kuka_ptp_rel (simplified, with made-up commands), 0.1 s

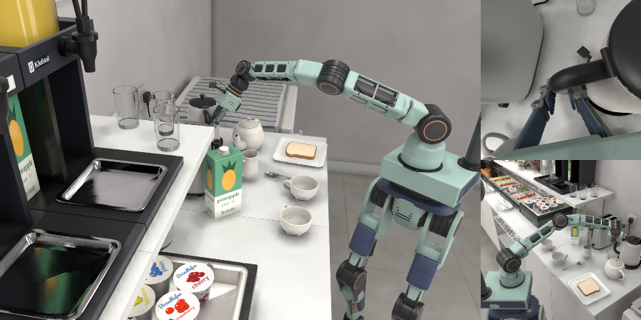R joints 51 65 -47 52 -104 -62 -67, 404 -692 124, 50 -25 -83, -52 -85 -5, 20. Torso joints 428. Camera 1410 435 873, -63 -59 -50, -70 72 3

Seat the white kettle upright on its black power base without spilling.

PTP_REL {A1 0.00, A2 -0.08, A3 0.01, A4 0.13, A5 0.03, A6 -0.01, A7 -0.10}
GRIP(41.6)
